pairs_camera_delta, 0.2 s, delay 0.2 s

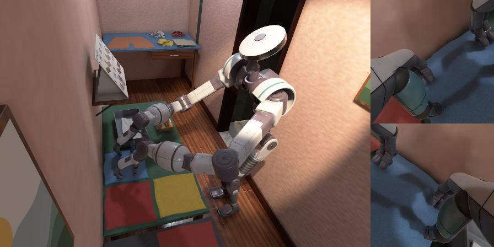R -393 187 1470, -8 79 61, -93 17 -33, 54, tips 21 21 153, 30 95 155, 6 95 155. L -345 303 1330, -8 79 61, 98 -7 20, 54, tips 21 -21 153, 30 -95 154, 6 -95 154. Base. Camera 1110, 7 -78 -62

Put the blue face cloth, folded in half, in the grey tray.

R: position x=+0 y=+6 z=+5 rotation rx=+0.0 ry=+0.0 rz=+0.1 grip=+1 thumb thumb_x=+0 thumb_y=+0 thumb_z=+0 index index_x=+0 index_y=+0 index_z=+0 middle middle_x=+0 middle_y=+0 middle_z=+0 | L: position x=-1 y=+6 z=+5 grip=-1 thumb thumb_x=+0 thumb_y=+0 thumb_z=+0 index index_x=+0 index_y=+0 index_z=+0 middle middle_x=+0 middle_y=+0 middle_z=+0 | base forward=+0 left=+0 turn_left=+0.0
